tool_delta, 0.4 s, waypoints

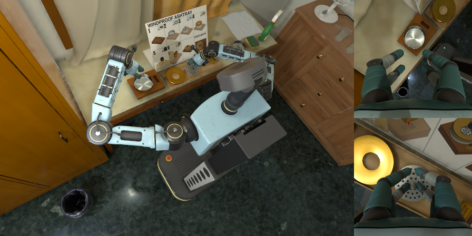R 239 1068 867, -36 91 21, 50 0 86, 7, tips 19 -11 131, 19 12 131, -19 13 131, -19 -13 132. L -102 867 624, 13 93 35, 93 0 -36, 36, tips 19 26 131, 19 -26 131, -19 -26 131, -19 26 131. Base. Camera 1903, 12 91 40, 99 -13 0

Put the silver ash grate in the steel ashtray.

R505500490500500500493t500518490i500473484m500471483r500529483 L485499502501501497499t500500500i500499499m500499500r500500500 B500500500
